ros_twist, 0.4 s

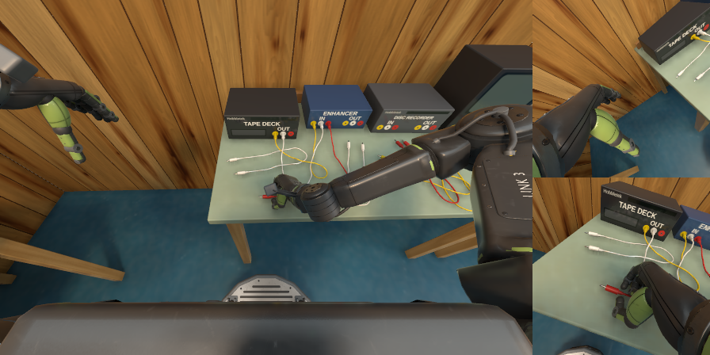R 385 -19 816, 1 40 -92, 100 -1 0, 7, tips 18 32 106, 18 63 108, 7 44 74, -10 40 67, -22 39 59. L 381 342 1077, 0 0 -100, -100 0 0, 96, tips 15 12 123, 21 -106 124, 4 -106 125, -13 -107 122, -28 -104 102. Base. Head 0 54. Camera 95 2 1327, 59 0 -81, 0 -100 0

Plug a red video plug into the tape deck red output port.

right_twist: {linear: {x: -0.001, y: 0.000, z: -0.002}, angular: {x: 0.00, y: 0.00, z: 0.00}}
right_gripper: {position: 0.000}
right_thumb: {thumb_x: 0.001, thumb_y: 0.011, thumb_z: -0.002}
right_index: {index_x: 0.002, index_y: -0.011, index_z: 0.000}
right_middle: {middle_x: 0.000, middle_y: 0.000, middle_z: 0.000}
right_ring: {ring_x: 0.000, ring_y: 0.000, ring_z: 0.000}
right_little: {little_x: 0.000, little_y: 0.000, little_z: 0.000}
left_twist: {linear: {x: -0.001, y: 0.000, z: 0.000}, angular: {x: 0.00, y: 0.00, z: 0.00}}
left_gripper: {position: 0.096}
left_thumb: {thumb_x: 0.000, thumb_y: 0.000, thumb_z: 0.000}
left_index: {index_x: 0.000, index_y: 0.000, index_z: 0.000}
left_middle: {middle_x: 0.000, middle_y: 0.000, middle_z: 0.000}
left_ring: {ring_x: 0.000, ring_y: 0.000, ring_z: 0.000}
left_little: {little_x: 0.000, little_y: 0.000, little_z: 0.000}
cmd_vel: {linear: {x: 0.000, y: 0.000}, angular: {z: 0.000}}
head: {pan: 0.00, tilt: 0.00}
